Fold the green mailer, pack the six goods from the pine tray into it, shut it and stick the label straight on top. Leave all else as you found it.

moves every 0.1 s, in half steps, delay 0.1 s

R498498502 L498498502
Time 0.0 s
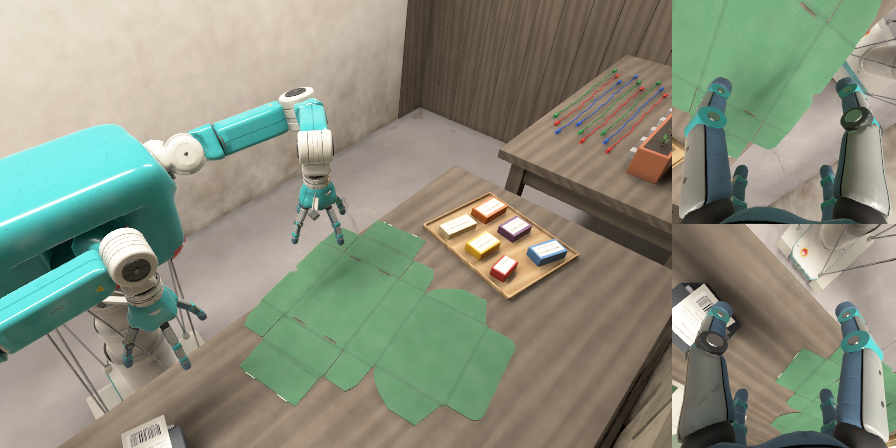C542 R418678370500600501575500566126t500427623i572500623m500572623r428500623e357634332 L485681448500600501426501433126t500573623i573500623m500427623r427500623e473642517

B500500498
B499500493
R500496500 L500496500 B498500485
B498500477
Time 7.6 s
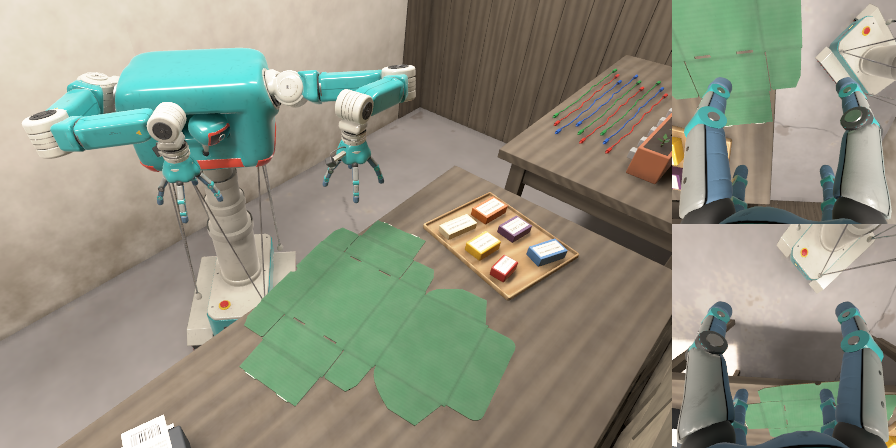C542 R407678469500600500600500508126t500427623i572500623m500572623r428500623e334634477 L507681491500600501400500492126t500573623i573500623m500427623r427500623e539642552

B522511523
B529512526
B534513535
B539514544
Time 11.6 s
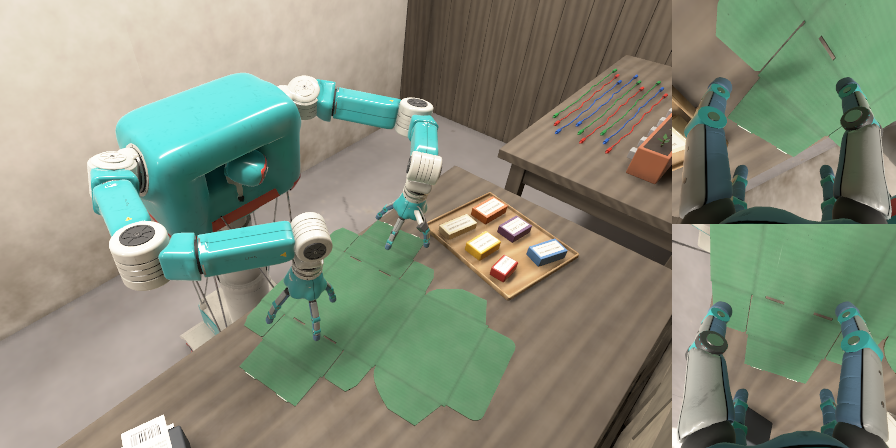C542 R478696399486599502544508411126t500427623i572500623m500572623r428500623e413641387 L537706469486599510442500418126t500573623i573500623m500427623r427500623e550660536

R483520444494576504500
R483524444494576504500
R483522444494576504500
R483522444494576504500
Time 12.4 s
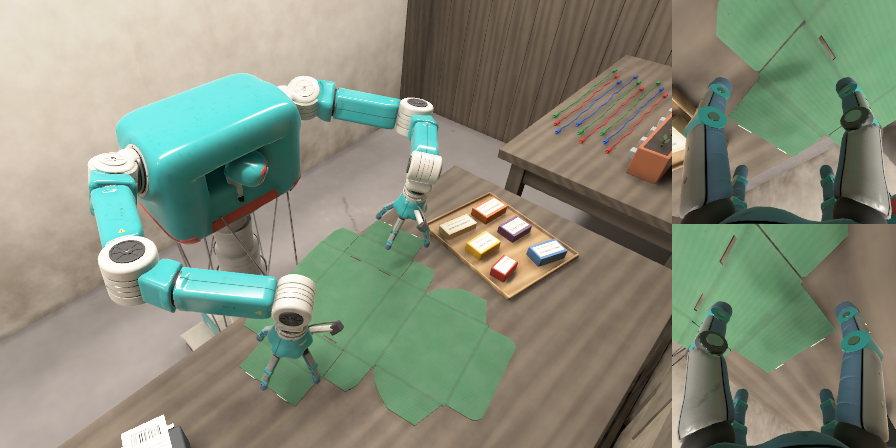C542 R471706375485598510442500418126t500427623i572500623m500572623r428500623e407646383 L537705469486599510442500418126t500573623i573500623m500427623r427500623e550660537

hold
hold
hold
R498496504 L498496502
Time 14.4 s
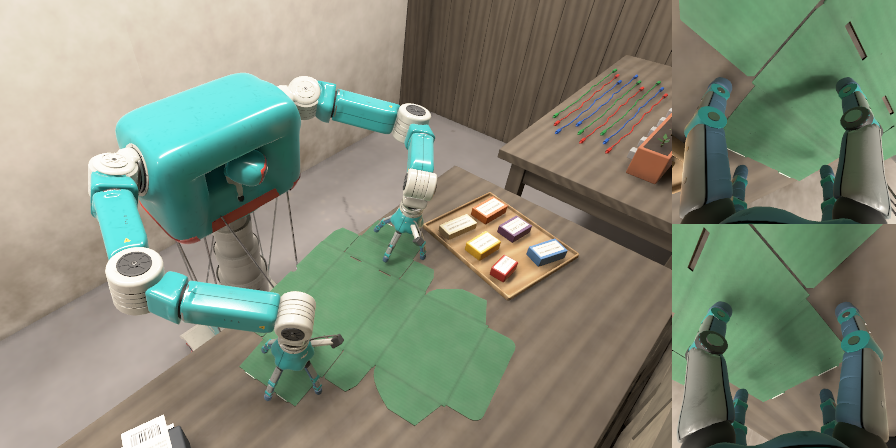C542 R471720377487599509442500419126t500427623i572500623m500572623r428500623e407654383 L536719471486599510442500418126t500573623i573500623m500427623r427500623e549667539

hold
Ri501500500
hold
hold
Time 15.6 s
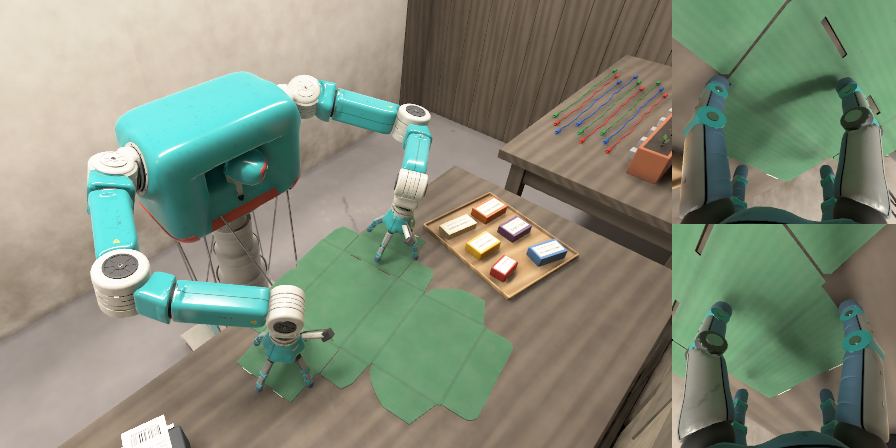C542 R466719382486599510440500420126t500427623i575500622m500572623r428500623e402652381 L531719471487599510440500420126t500573623i575500622m500427623r427500623e549667538

R461498548500510500500i496500501 L488500526500508500500i494500502
R459498550502510500500i496500501 L486498528502510500500i493500503
R459498552502510502500 L486498528502510502500
R457498552500510502500i497500502e472490492 L488500526502510502500i494500502
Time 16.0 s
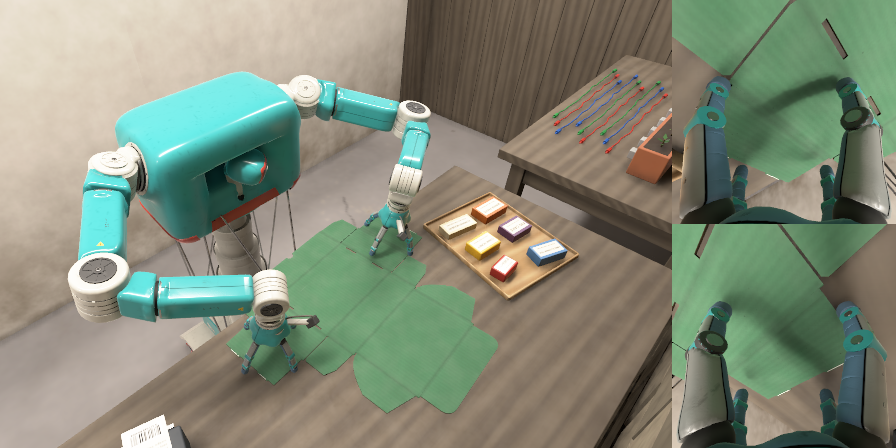C542 R458719392487599511435500424126t500427623i573500623m500572623r428500623e394652378 L529719477488599511435500424126t500573623i574500623m500427623r427500623e549666542

R459498550500508500500 L488500526500510502500
R465498544502508500500i496500502 L488500524500508502500i493500502
R472498538502508502500 L490500520502506502500
R476500530500506502500 L492500516502506502500
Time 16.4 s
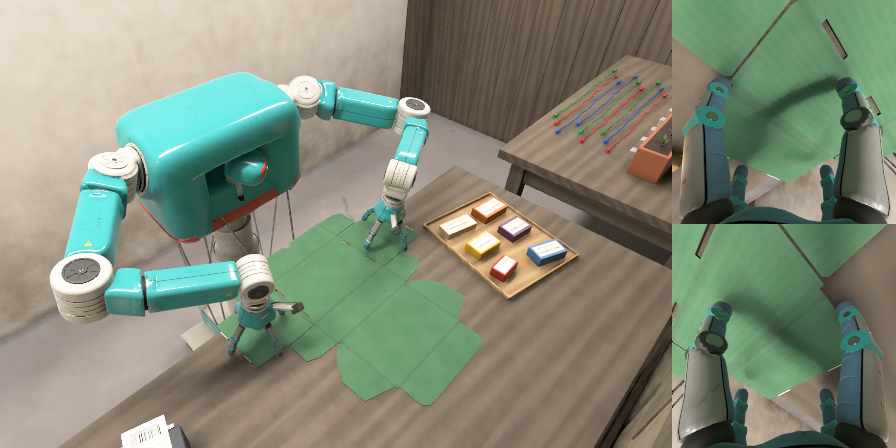C542 R450719402488599512430500429126t500427623i573500623m500572623r428500623e388650377 L527719482488599511430500429126t500573623i573500623m500427623r427500623e550666547

R486500518i496500501 L494500510i494500503
hold
hold
L500500502502500500500
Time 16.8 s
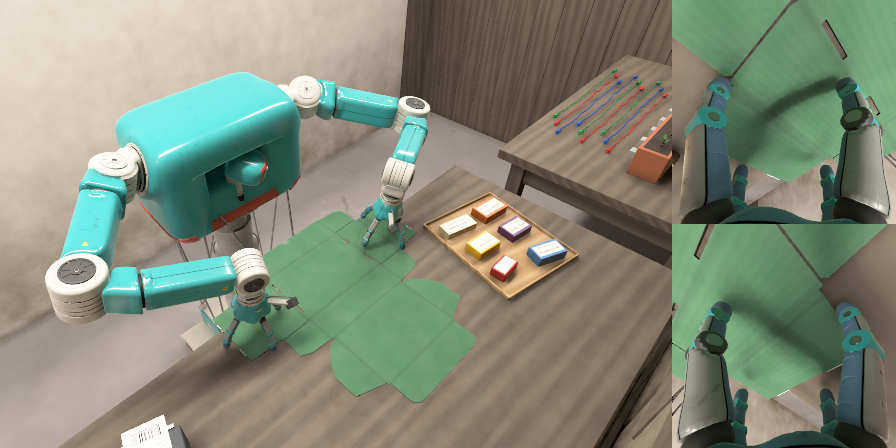C542 R447719405488599512428500430126t500427623i573500623m500572623r428500623e386650376 L526719483488599511428500430126t500573623i573500623m500427623r427500623e550666548

Li493500502
R500494500 L500496502
R502474498i497500502 L500474498502504502500
R506450494502502500500 L498452490500514502500t500499500i497500501m500501500r501500500
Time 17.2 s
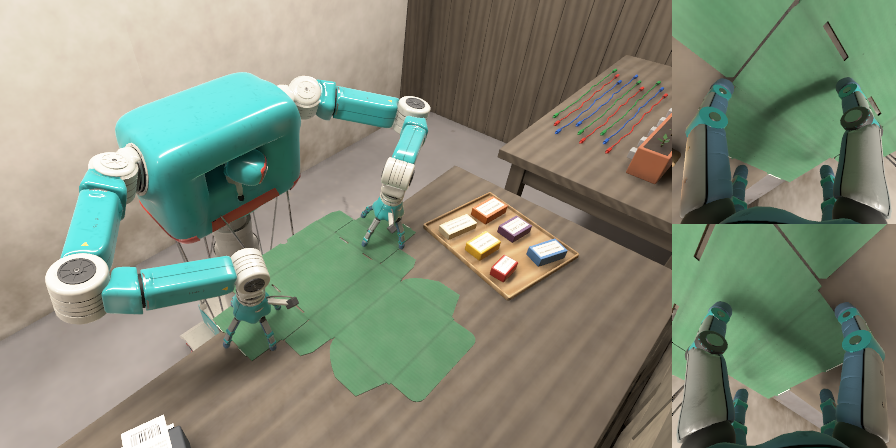C542 R447719405488599512428500430126t500427623i571500624m500572623r428500623e386650376 L526718483488599512428500431126t500573623i570500624m500427623r427500623e550666548

R512444484510510494500i502500500 L478460476496538502500t500495502i496500502m500508503r508500503
R518450474518520486500i502500499 L454482465494562502500t500491503i491500503m500514504r514500504
R524466466524530480500i502500499 L442494461494574502500t500497501i499500500m500504501r504500501
R528480462530536476500 L440496461494576502500t500493501i490500501m500511502r511500502
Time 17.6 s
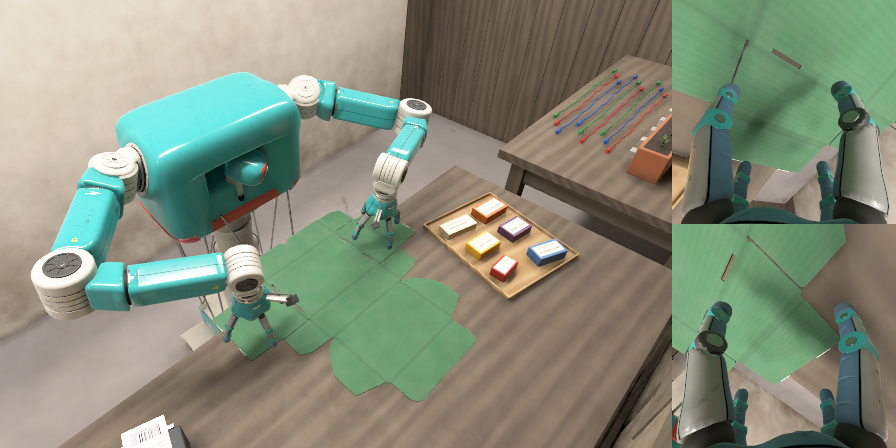C542 R451708401496597522422511439126t500427623i571500624m500572623r428500623e383646376 L520712477491599513409497459117t500567625i563500627m500436626r436500626e550664541

R528486462534540476500 L440498461494574504500t500503499i505500498m500496499r496500499
R526488460534540474500 L438500459494574504500t500493501i491500501m500510501r510500501e485496436
R526490460532540474500 L440498461492574502500t500503498i508500497m500493497r493500497e483490438
R526490462532540474500 L440498461492574502500t500495500i495500500m500505500r505500500e481496442
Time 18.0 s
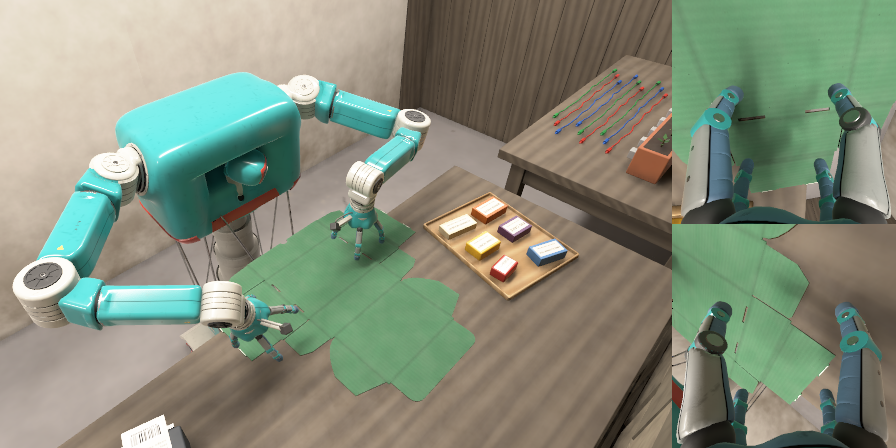C542 R458705393523587543412538470126t500427623i572500624m500572623r428500623e374651375 L507712469496599512401495515110t500563626i560500626m500440626r440500626e547664527

R528488464532540474500 L440498463494574504500t500504498i507500497m500493497r493500497
R528490462534540474500 L442500461494574504500t500501499i503500498m500497498r497500498
R526490462534540474500 L442498461492574502500
R526490464532540474500 L440498461492574502500t500499499i501500499m500499499r499500499
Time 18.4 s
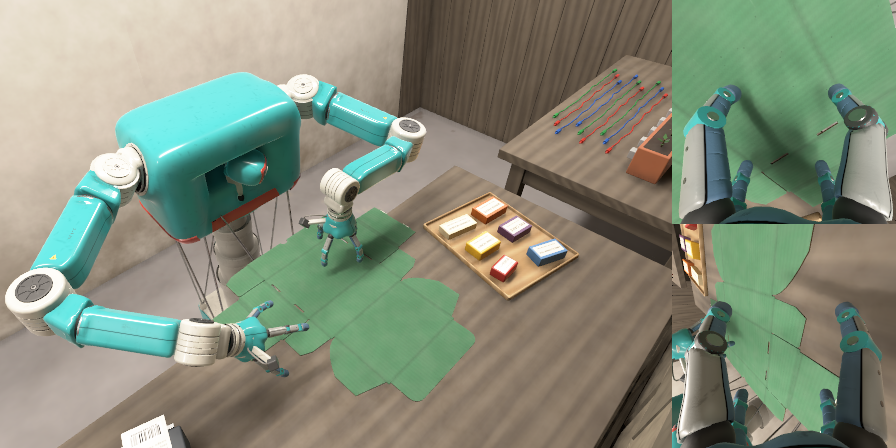C542 R464703385549571551417555504126t500427623i572500624m500572623r428500623e367658376 L496712461499600509421494560115t500565624i563500624m500437624r437500624e541664514

R528490464532540474500 L442498461492574504500
R526490468532538476500 L442500461494574504500t500498500i498500500m500501500r501500500
R516494480520524484500 L440502461494572502500t500495501i495500501m500505501r505500501
L440508459492568502500t500499500i499500500m500501500r501500500
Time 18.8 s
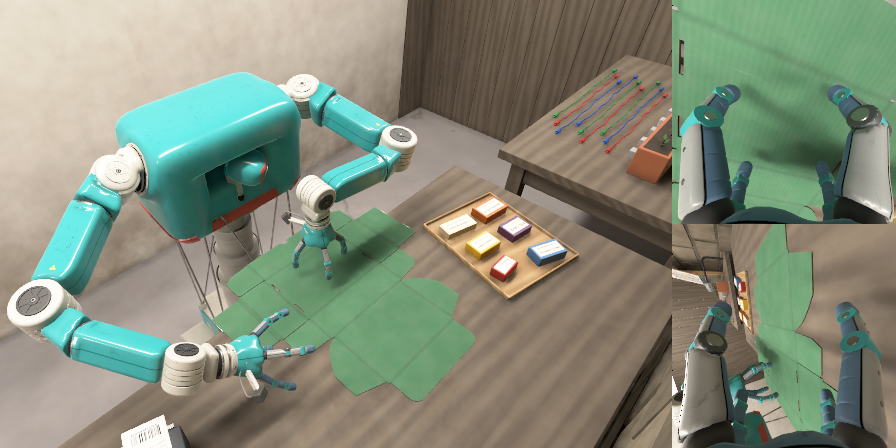C542 R471701377575547546435563542126t500427623i572500624m500572623r428500623e363667377 L483713452501600504466497594114t500564623i564500624m500436623r436500623e534663502

R500496502 L450524463494546502500t500496500i495500501m500506501r506500501
L462536472498524502500t500502499i501500499m500499499r499500499
L480538484
L492532494i503500499r497500499
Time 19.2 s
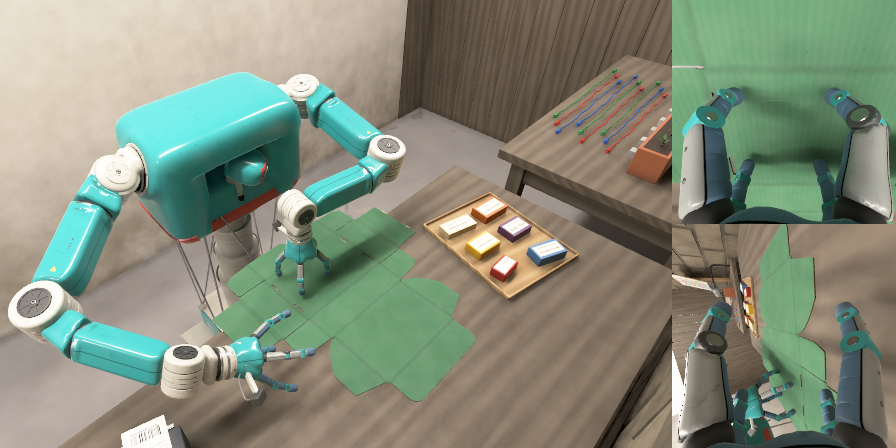C542 R472701376578543545438564546126t500427623i572500624m500572623r428500623e362669378 L472718445500600501501499600107t500560624i560500624m500440624r440500624e526665494

L498518500498500500500
Lm500499500
L500514502
hold
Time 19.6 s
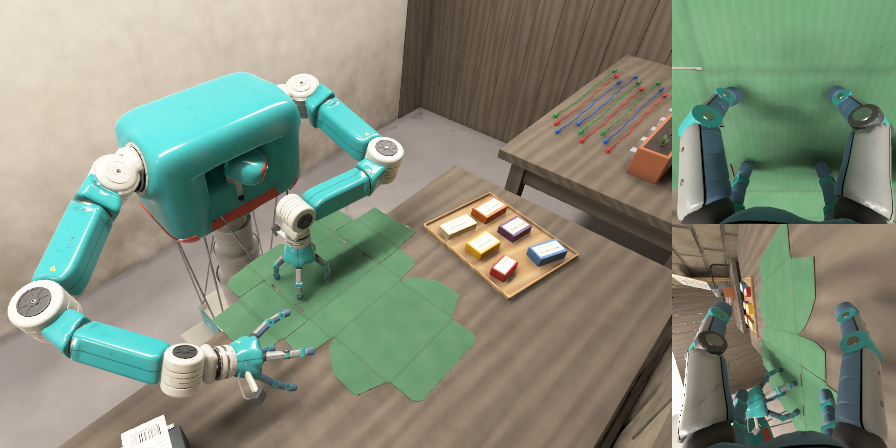C542 R472701377578544545438564546126t500427623i572500624m500572623r428500623e362669378 L471721443500600499502501600112t500563623i561500623m500438623r437500623e525666493

Li503500500r500500501
hold
R500498498
Li504500500
hold
Lr500500501
Li505500500
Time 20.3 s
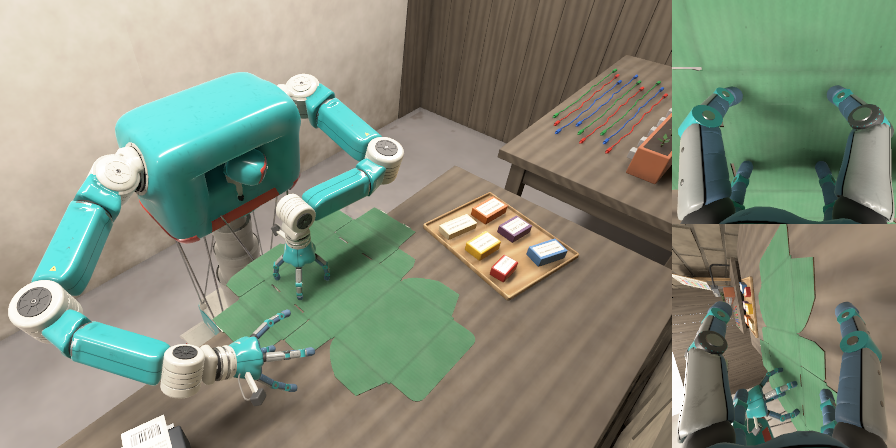C542 R472701376578544545438564546126t500427623i572500624m500572623r428500623e362669378 L471720443500600499502501600112t500563623i561500623m500437623r437500623e525666493

hold
Rt500505502i498500501m500498501r502500501
Rt500529508i486500505m500487505r513500505
Rt500556507i467500508m500468509r532500509 Li506500499
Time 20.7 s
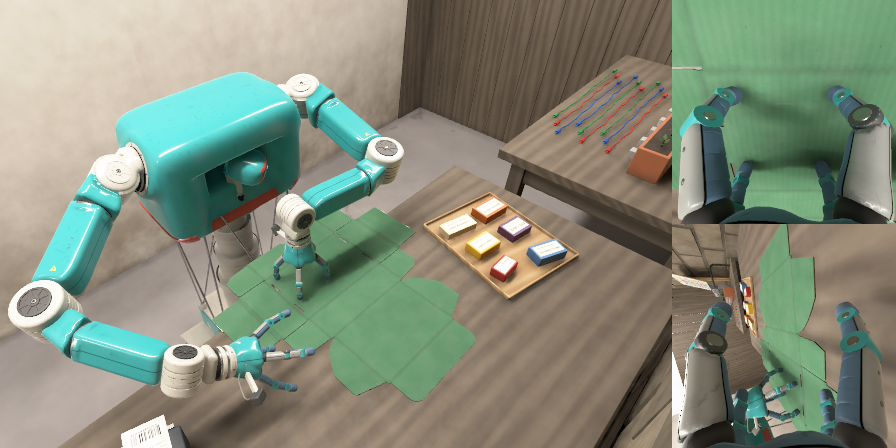C542 R472701376578544545438564546126t500428624i572500624m500572623r428500623e362669378 L471720443500600499502501600112t500563623i561500624m500437623r437500623e525666493

Rt500576493i456500507m500457507r543500507
Rt500571478i458500503m500460503r540500503
Rt500545479i473500500 Li506500499
hold
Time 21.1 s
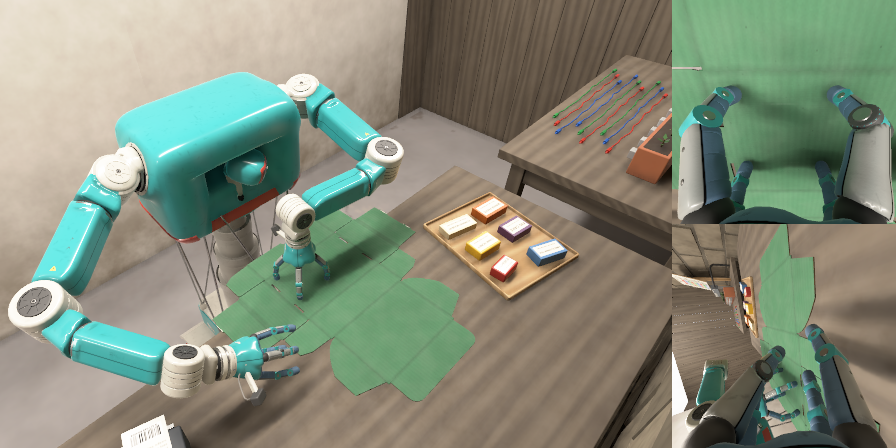C542 R472701376578544545438564546017t500504623i534500632m500535632r465500632e362669378 L471720443500600499502501600112t500563623i563500623m500437623r437500623e525666493

Rt500506495i493500499
Ri496500499m500495500r505500500
R506510500t500504496r505500500 L500514502498500498500
R514532502t500503497 L498512504490500490500i503500500
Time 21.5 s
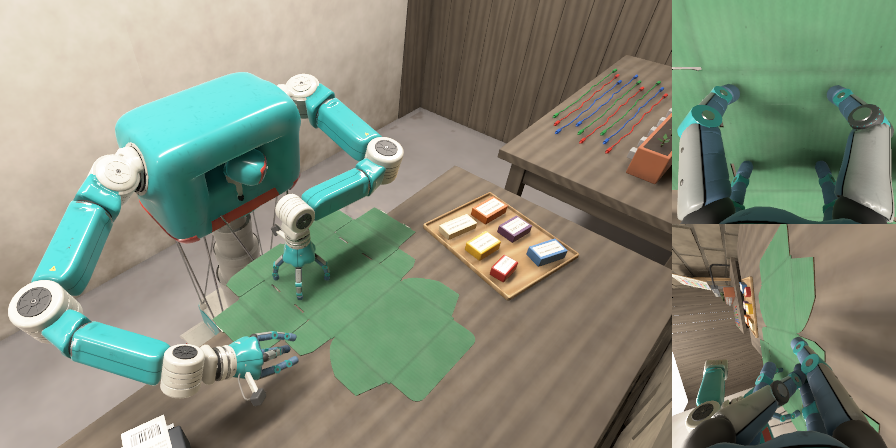C542 R472701376578544545438564546000t500521613i519500631m500526632r478500631e362669378 L471721443501600499502501600113t500563623i564500623m500437623r437500623e525666493

R518546504t500503498m500495499e522522504 L498510504486500484500
R520550502t500504496m500494499 L498510506484500482500i502500500
R516536502 L498512506482500482500
R508518502t500504496m500496499 L498512506482500482500i501500500
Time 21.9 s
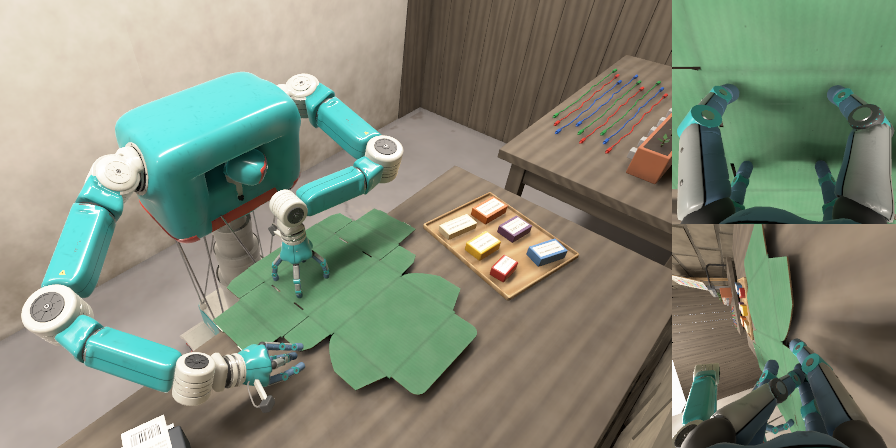C542 R475710377578544545438564546000t500520613i518500630m500526632r482500631e367673379 L471720444509599490502510599113t500563623i565500623m500437623r437500623e525665492

L498512506484500482500t500499501
Rt500504496 L498512504484500480500
Rt500504496 L500512504482500480500i500500501
Rt500504496m500496499 L500512504482500482500
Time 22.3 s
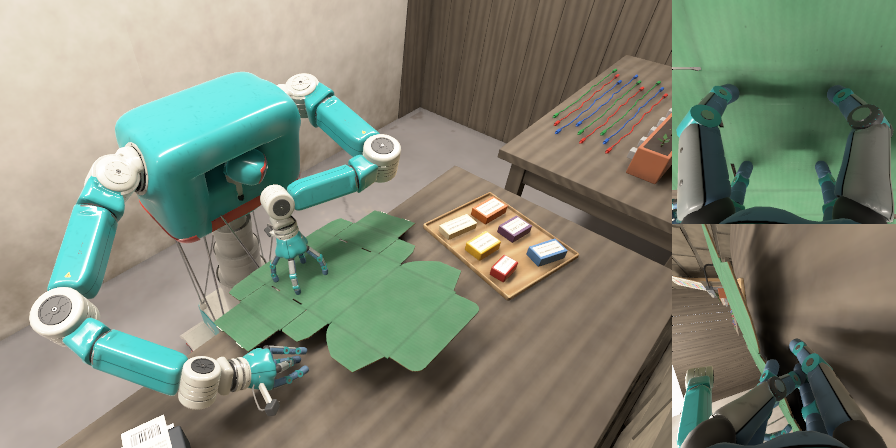C542 R476713377578544545438564546000t500521612i518500630m500526632r482500631e368675379 L470719444521595478504522597113t500563623i565500623m500437623r437500623e523663490

R512500508504500494500t500504495 L502512504486500486500e490512494
R532502524510500482500 Li500500501
R548506537514500474500t500503498m500496499 Lr501500500
R554506541516500472500t500502499 Li499500500
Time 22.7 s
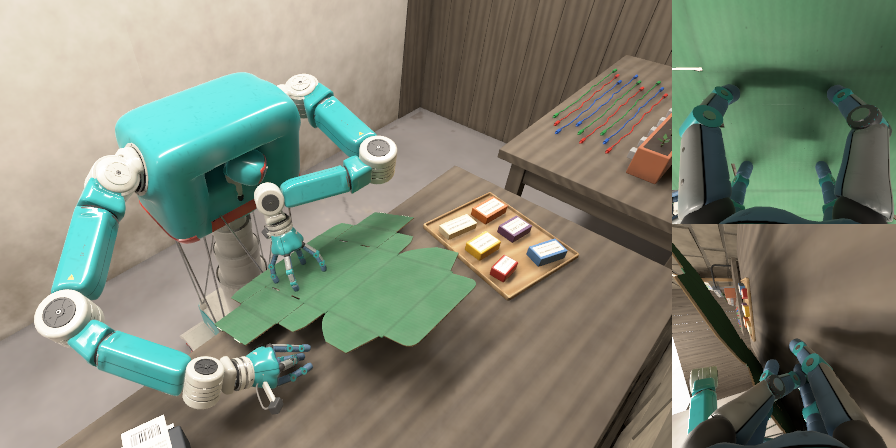C542 R479713380580537546442566548000t500521611i518500630m500526631r482500631e370679380 L469719445529590468507531595113t500564623i564500623m500437623r436500623e522663489

R557504545516500474500t500502498m500495499
R561500551512500476500t500503496m500496499e548562541
R563498555510500480500 Lt500498500
R563498555510502484500t500502498 Li498500500
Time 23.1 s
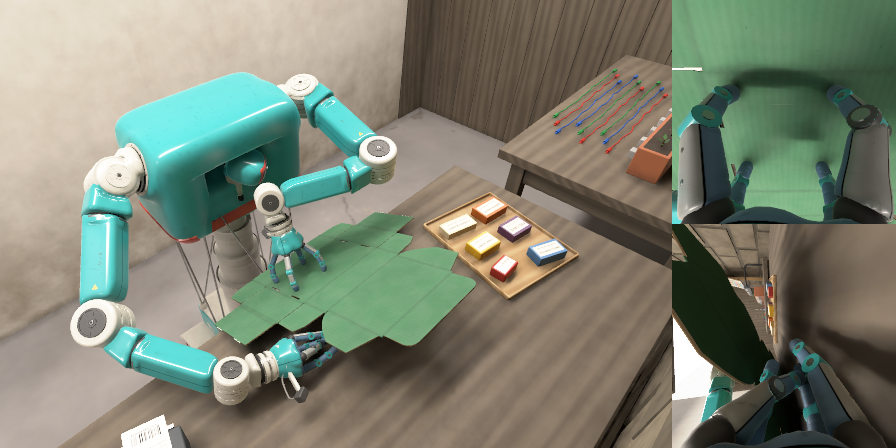C542 R492713390585515550455570556000t500521612i518500630m500525631r482500631e379693388 L469719445529590469507531595113t500564623i564500623m500437623r436500623e522663489

R552494541508502488500 L506514500504500502500r502500500
R524498520r505500498 L508514498510500508500
R506496504500500498500 L508514496516498514500t500498501i497500501
Rr502500499 L508514496518498516500m500500501
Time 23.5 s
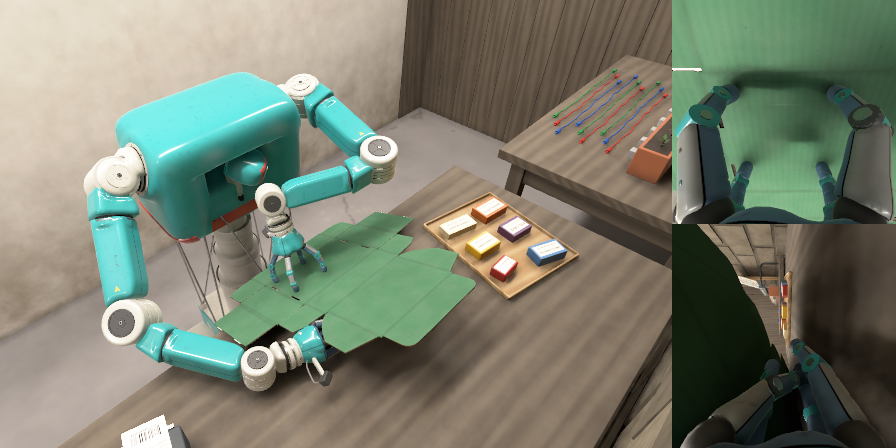C542 R502712399587505550461570560000t500521612i518500630m500525631r484500631e388698394 L469719445526592472506528596113t500563623i564500622m500437623r436500623e522663490

R500496502r496500501 L508514496518498518500
Rr494500501 L508516496520498518500i497500501r503500501
Rr493500502 L508516496522498520500i499500501
Rr492500502 L508516496522498520500
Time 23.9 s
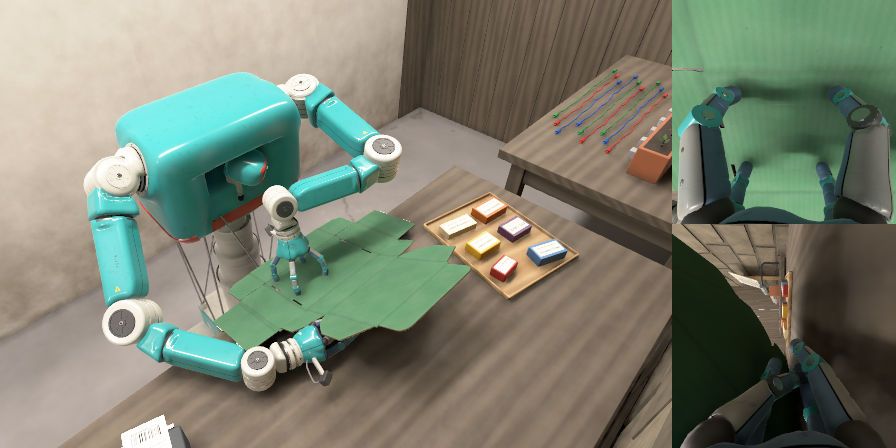C542 R502713399587505550462571559000t500521612i518500630m500525631r487500629e388699394 L470720444516597482504518598113t500563623i563500623m500437623r436500622e524664492

L508520496520498518500r504500502
L506526498518498516500
Rr497500500 L506528498514498512500
Li501500500m500500501
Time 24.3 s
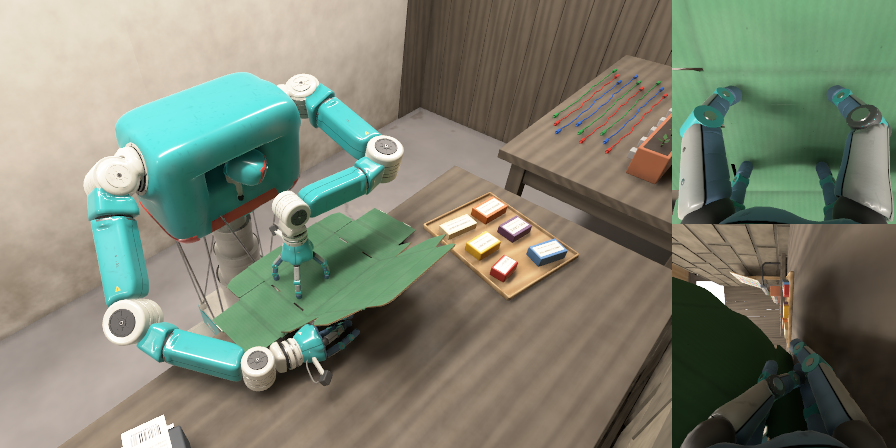C542 R502712399587504550462571560000t500521612i518500630m500525631r480500631e388699394 L470720444503600496502504600113t500563623i562500624m500437623r436500623e525665493

Rt500502498r499500500
Rr499500500
Rr499500500 Lr505500502
R504502496498502506500
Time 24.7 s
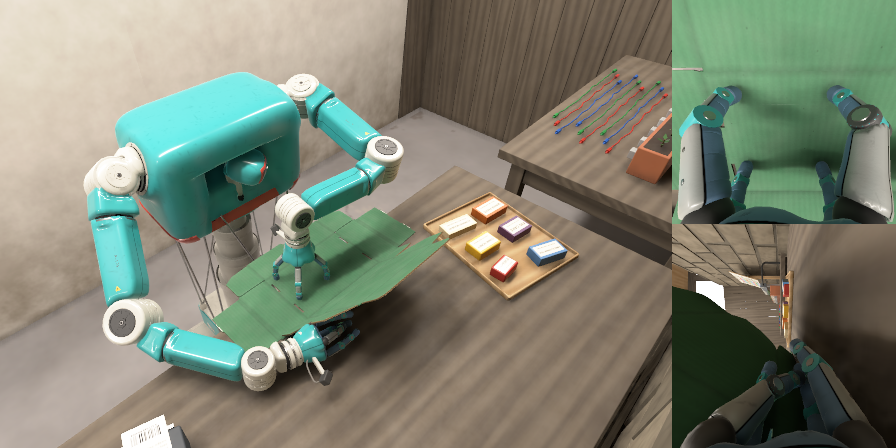C542 R502712399586504550462571559000t500521612i518500630m500525631r479500631e388699394 L471720443501600499502501600113t500563623i563500623m500437624r436500623e525666493

R508506494492506514500
R506500498490504518500r503500500 Li501500500
R496486510490496520500 L502526502m500500499
R488478516488490520500 Lt500498500
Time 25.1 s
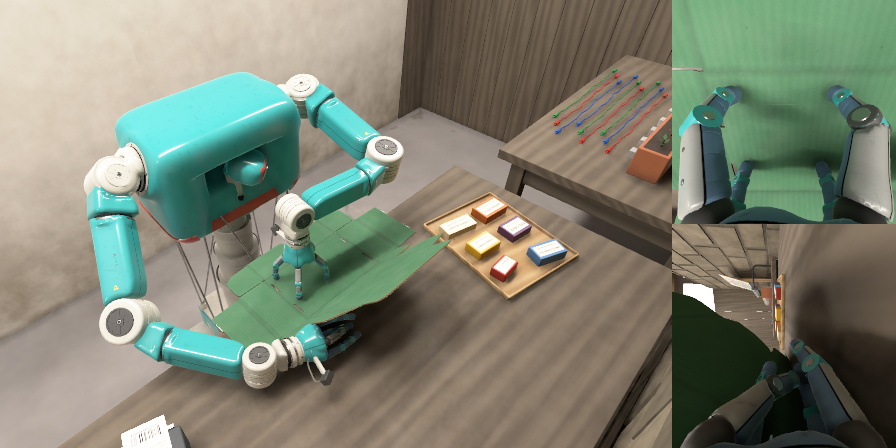C542 R503713398587513548458570557000t500521612i518500630m500525631r479500631e388695391 L471720443500600499502501600113t500563623i563500623m500437624r436500623e525666493

R484476518488488522500 Lr506500502
R484478522488488522500 Li501500500
R482480522486488520500
R480482522486488518500
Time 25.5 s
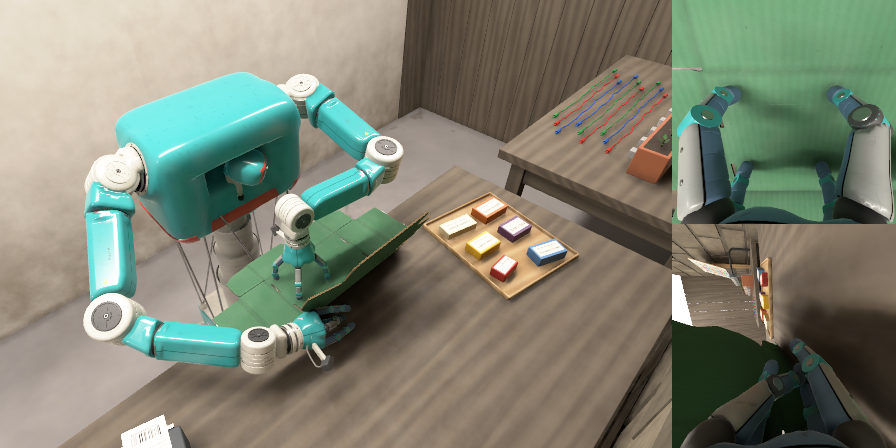C542 R500709402580527553445568548000t500521612i518500630m500525631r482500631e386684384 L471721443501600499502501600112t500563623i563500623m500437623r436500623e525666493

R480484522490488514500 Lt500498501
R480488524492488510500
R480492526494488510500
R480494524494490510500 Li501500501
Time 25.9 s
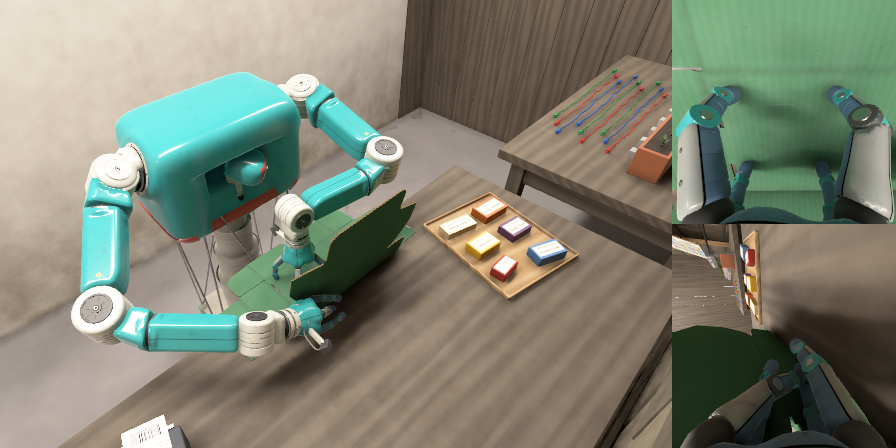C542 R495706408570541559433565535000t500521612i518500630m500525631r482500631e386676381 L471721443501600499502501600112t500563623i563500622m500437623r436500623e525666493

R478498524492490508500 Lm500500501r506500501
R482498526492488508500
R492500530496486506500m500496499 Lr507500501
R500502532498484504500m500495499 Li501500501
